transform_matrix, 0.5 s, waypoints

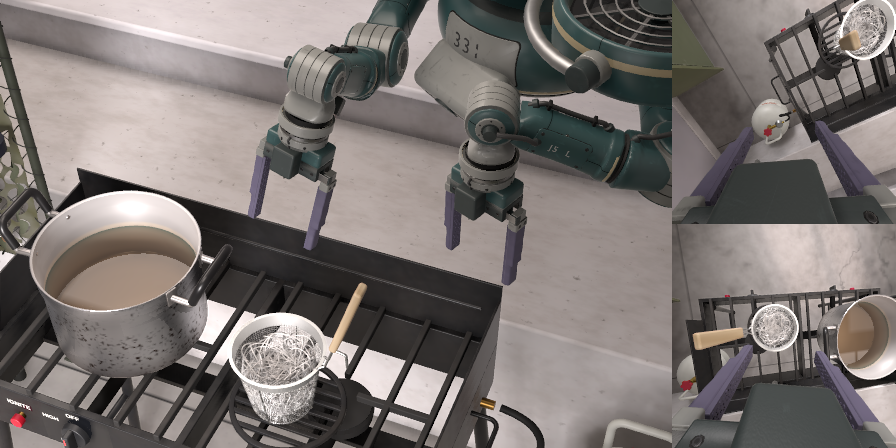R 474 -43 360, 25 -9 -97, 19 -97 13, 80. L 349 189 366, 0 0 -100, 0 -100 0, 80. Camera 1159 787 1375, -50 -53 -69, -71 71 -3
right matrix: 0.951 0.189 0.246 0.474 0.215 -0.973 -0.086 -0.043 0.223 0.134 -0.965 0.360; gripper: 0.080
left matrix: 1.000 0.001 0.001 0.349 0.001 -1.000 -0.004 0.189 0.001 0.004 -1.000 0.366; gripper: 0.080

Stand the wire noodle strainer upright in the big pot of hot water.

right matrix: 0.796 0.343 0.499 0.448 0.446 -0.890 -0.099 0.083 0.410 0.301 -0.861 0.351
left matrix: 1.000 0.001 0.000 0.349 0.001 -1.000 0.000 0.277 0.000 0.000 -1.000 0.353
